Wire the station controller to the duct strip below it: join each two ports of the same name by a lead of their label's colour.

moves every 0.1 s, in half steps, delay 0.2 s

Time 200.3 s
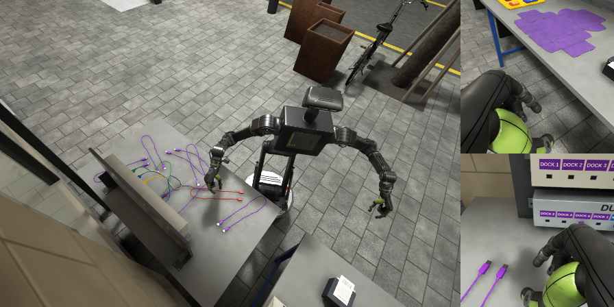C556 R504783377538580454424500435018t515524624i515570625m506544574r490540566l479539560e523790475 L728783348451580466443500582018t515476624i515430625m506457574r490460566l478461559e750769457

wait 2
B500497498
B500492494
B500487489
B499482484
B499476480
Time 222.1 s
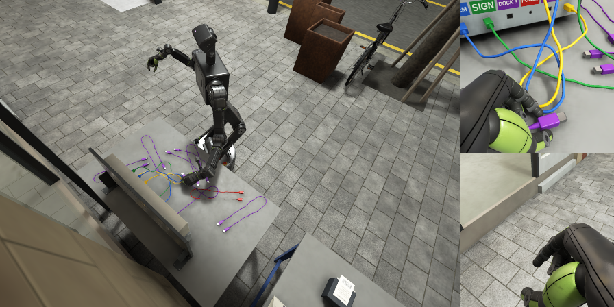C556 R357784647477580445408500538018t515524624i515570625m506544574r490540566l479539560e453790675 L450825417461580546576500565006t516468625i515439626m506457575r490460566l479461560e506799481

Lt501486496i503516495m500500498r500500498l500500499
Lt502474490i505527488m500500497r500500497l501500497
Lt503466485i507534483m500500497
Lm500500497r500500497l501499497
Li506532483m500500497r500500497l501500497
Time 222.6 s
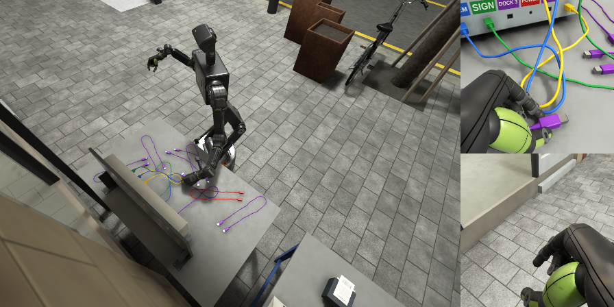C556 R357783647477580445408500538018t515524624i515570625m506544574r490540566l479539560e453790675 L450825417461580546576500565002t516467625i516442626m507456572r490460564l479461557e506799481

L500502500500498500500m500500497r500500497
Lm500500497r500500497l500500498
hold
L500500500m500500497r500499497l500500498
L500494500
L501486498m500500497r500499498l500499498
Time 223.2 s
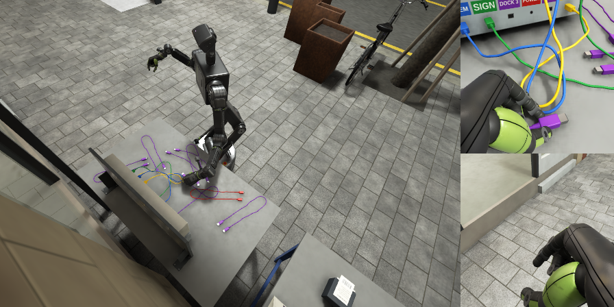C556 R357783647477580445408500538018t515524624i515570625m506544574r490540566l479539560e453790675 L450825417460580545576500565002t516466625i516442626m507456568r490460560l479461554e506799481

L511484493t502475490i504525489m500500497r499499498
L519488486t501483495i503517494
L525494485m500499498r499499499l500499499
L523494485r500499499l500499499
L516482489r500498499
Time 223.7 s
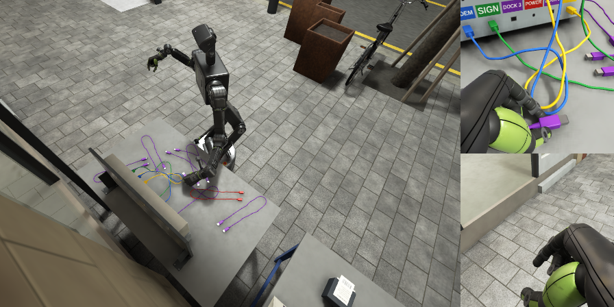C556 R357783647477580445408500538018t515524624i515570625m506544574r490540566l479539560e453790675 L452822415460580545576500565003t515467625i517441626m507456564r490459557l478460552e507798479

L509464493
L505452496
L502454499
L500472500
L500490500
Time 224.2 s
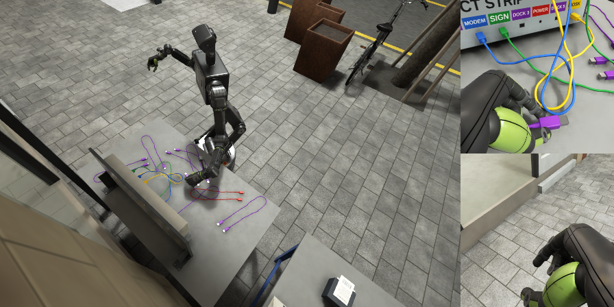C556 R357783647477580445408500538018t515524624i515570625m506544574r490540566l479539560e453790675 L456815413460580545576500565003t514467625i517441627m507455563r490457556l478459551e509796476

hold
hold
L495480497500486500500
L490464492502470499500
L485458490501462498500
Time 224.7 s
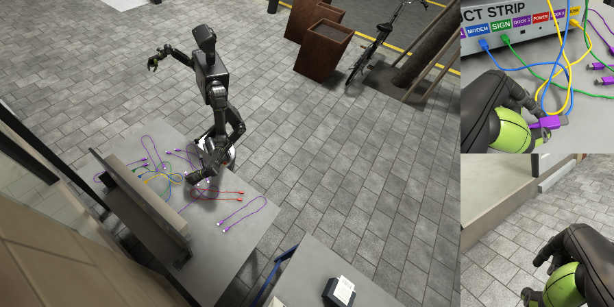C556 R357783647477580445408500538018t515524624i515570625m506544574r490540566l479539560e453790675 L455811413459580544573500568003t514467625i517441627m507455563r490457556l478459551e509796477

L482460488499462498500e478514518
L480462487500462500500
L479464485500462500500
L477464484500462500500
L476464482500464500500
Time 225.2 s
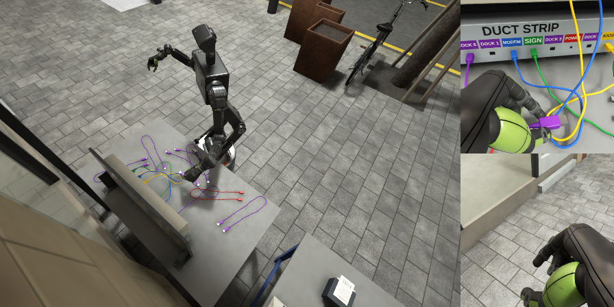C556 R357784647477580445408500538018t515524624i515570625m506544574r490540566l479539560e453790675 L451802409447580529548500588003t514467625i517441627m507455563r490457556l478459551e505799480

L474466482501464498500
L474468482501462498500
L474468482500462500500
L474468482500464500500
L472468481500464500500
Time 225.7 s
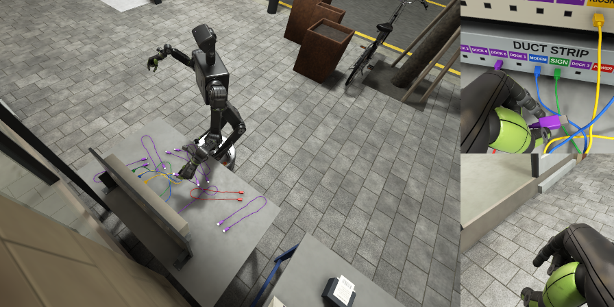C556 R357784647477580445408500538018t515524624i515570625m506544574r490540566l479539560e453790675 L443792403440580508512499599003t514467625i517441627m507455563r490457556l478459551e495800481

L472470481499462498500
L472472481499462498500
L469472479500462500500
L469474479500464500500
L469474477500464500500
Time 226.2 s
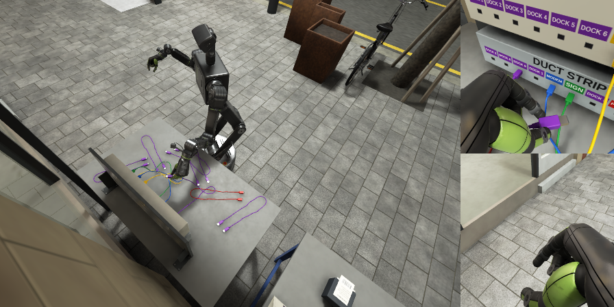C556 R357784647477580445408500538018t515524624i515570625m506544574r490540566l479539560e453790675 L436784397441580487477499597003t514467625i517441627m507455563r490457556l478459551e483797480

L470476475500462500500
L470478475499462498500
L468480476499462498500
L466482476500462500500
L468486474500462500500
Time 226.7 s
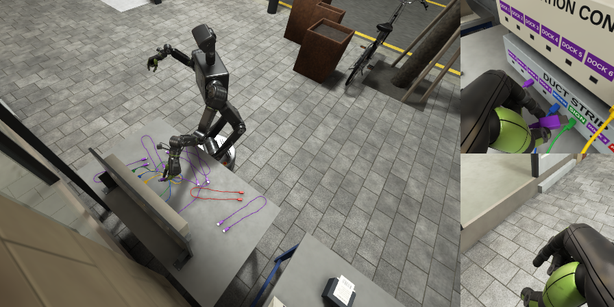C556 R357784647477580445408500538018t515524624i515570625m506544574r490540566l479539560e453790675 L427778389449580468445499584003t514467625i517441627m507455563r490457556l478459551e468790477

L467490472500464500500
L469494471500466500500
L474498474500472500500
L485498483499482498500
hold
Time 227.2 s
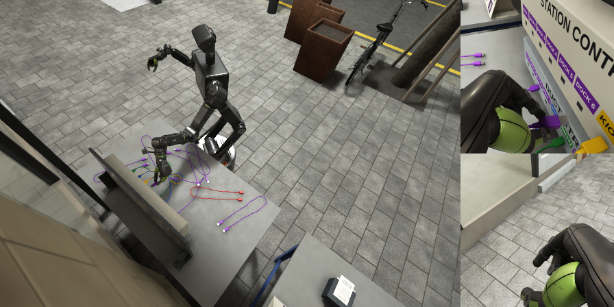C556 R356784647477580445408500538018t515524624i515570625m506544574r490540566l479539560e453790675 L419777381461579454422498563003t514467625i517441627m507455563r490457556l478459551e456778474

hold
hold
hold
hold
hold
L500496494504492505500
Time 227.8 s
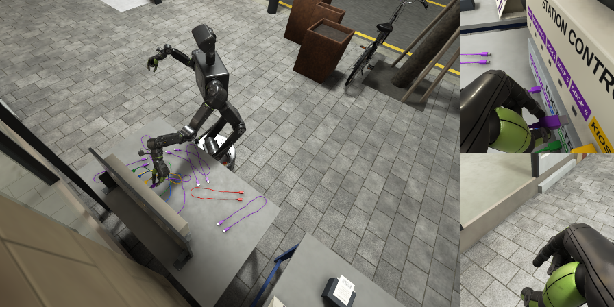C556 R357784647477580445408500538018t515524624i515570625m506544574r490540566l479539560e453790675 L419777380463580452420499560003t514467625i517441627m507455563r490457556l478459551e454777474

L501492487507484509500
L499490488505486505500
L497494490
hold
hold
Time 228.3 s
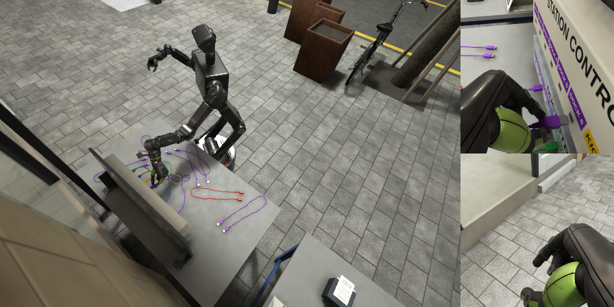C556 R357784647477580445408500538018t515524624i515570625m506544574r490540566l479539560e453790675 L418776378464580452415494553003t514467625i517441627m507455563r490457556l478459551e452772472

hold
hold
L500498500501500502500
L499498498501500504500
L498498494
L498498492
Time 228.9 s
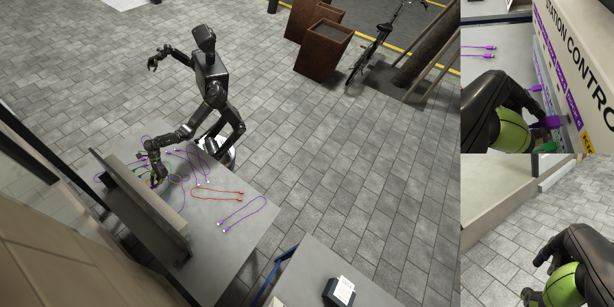C556 R357784647477580445408500538018t515524624i515570625m506544574r490540566l479539560e453790675 L418776377463580452416493553003t514467625i517441627m507455563r490457556l478459551e452771471

hold
hold
Lt503480493i502521492
Lt503483494i502518493
hold
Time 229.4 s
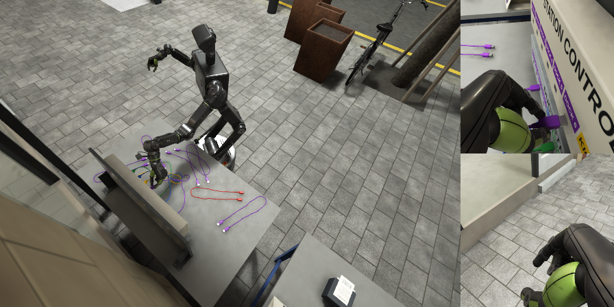C556 R357784647477580445408500538018t515524624i515570625m506544574r490540566l479539560e453790675 L417776376463580452416492553003t514466625i516441626m507455563r490457556l478459551e451770471

L499496496
L496496493501500502500
L492498492503500503500t503482494i503519493
L489500491504500505500t503479493i503523491
L487500491504500505500t504476491i504526489
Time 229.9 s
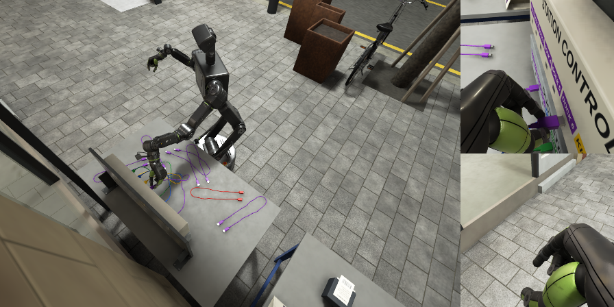C556 R357784647477580445407500538018t515524624i515570625m506544574r490540566l479539560e453790675 L417775376462580453415492553003t513466625i516441626m507455563r490457556l478459551e451769470

L487500491504500505500t506473490i502528487
L488502493503502503500t508472488i500532484
Lt511469486i506534482
Li507534483
Lt512469486
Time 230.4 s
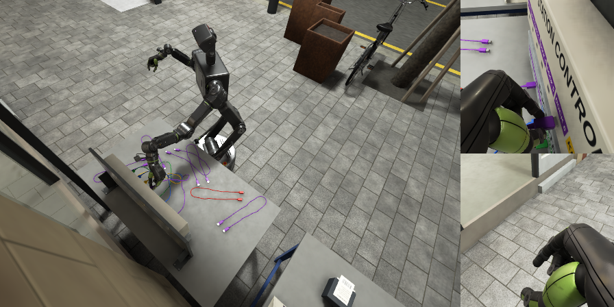C556 R357783647477580445407500538018t515524624i515570625m506544574r490540566l479539560e452790675 L415775374460580455415488552001t509465624i516441626m507455563r490457556l478459551e450766469

Lt513469486
L491504496501502502500
L488504493503502503500
L485504492504502505500
L483506492
L483508492501502504500
Lt515470486i507534483
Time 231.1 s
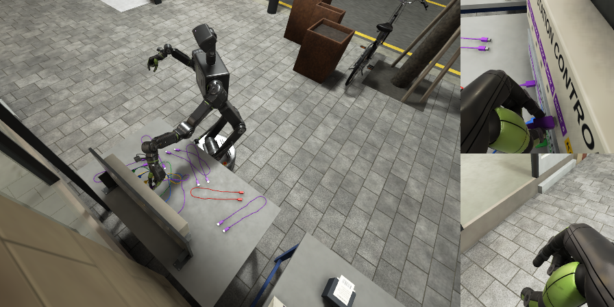C556 R357783648477580444407500538018t515524624i515570625m506544574r490540566l479539560e452790675 L415775374459580456416485552001t508464624i515441626m507455563r490457556l478459551e450764468

hold
hold
L493502498t512477491i505526489
L500500500t504492498i501509497
L501500502t500501500i500499500
